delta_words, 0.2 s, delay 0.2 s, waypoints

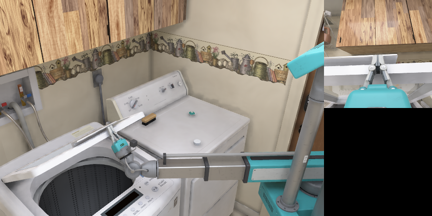R -209 680 1053, -51 -75 43, 64 0 77, 0. Camera 1935, 1 48 88, 100 -1 0

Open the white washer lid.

R right 1 up 6 tipaway 1 tipleft 1 open 1
